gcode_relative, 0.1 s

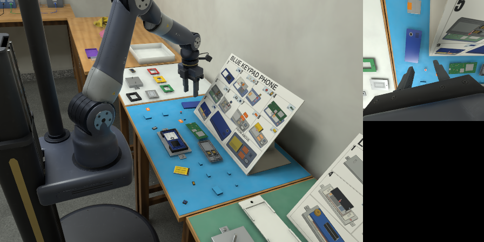R 494 192 898, 11 -2 -99, 29 -96 5, 52. Base. Camera -4 -788 1460, 36 76 -55, 92 -39 7

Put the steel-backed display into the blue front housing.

G91 G1 X22.6 Y14.9 Z-1.5 A0.9 B-0.5 C-5.9 S51.8
